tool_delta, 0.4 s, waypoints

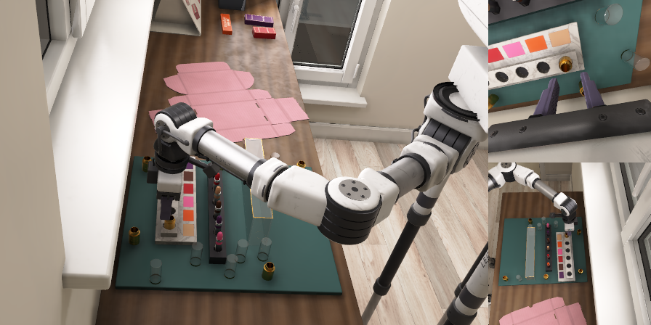R -60 822 828, -5 100 -1, 8 -1 -100, 36. Base. Camera 1723, 8 63 77, 99 -13 0

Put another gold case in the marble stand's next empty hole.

R443517505499483500500
